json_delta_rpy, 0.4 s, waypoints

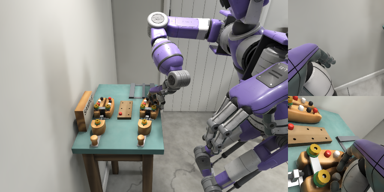R 391 -73 37, 4 -5 -100, 61 -79 6, 13, tips 17 27 107, 17 67 108, 6 43 67, -10 41 60. L 269 441 332, 0 0 -100, -98 -18 0, 96, tips 15 12 123, 21 -106 124, 4 -106 125, -13 -107 122. Base. Camera 438 709 573, 1 -85 -52, -100 -1 0

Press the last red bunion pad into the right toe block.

{"right": {"position": {"x": 1.0, "y": 0.1, "z": 12.4}, "rotation": {"roll": 0.3, "pitch": -0.3, "yaw": -0.7}, "grip": 0.14, "thumb": {"thumb_x": -0.3, "thumb_y": 0.0, "thumb_z": -0.1}, "index": {"index_x": -0.4, "index_y": 1.0, "index_z": -0.1}, "middle": {"middle_x": 0.0, "middle_y": 0.1, "middle_z": 7.2}, "ring": {"ring_x": 0.4, "ring_y": -0.9, "ring_z": 6.1}}, "left": {"position": {"x": 0.5, "y": -0.5, "z": 0.2}, "rotation": {"roll": -0.2, "pitch": -0.1, "yaw": -0.5}}, "base": {"forward": -0.2, "left": -0.2, "turn_left": 0.0}}
